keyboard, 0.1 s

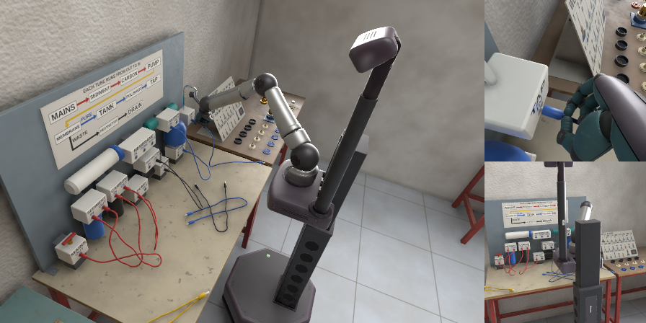R -124 952 1503, -46 89 6, 44 17 88, 0, tips 17 43 105, 19 57 107, 7 45 63, -10 42 57, -22 41 51. Base. Camera 1161, 9 62 78, 99 -14 0

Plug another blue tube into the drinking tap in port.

-
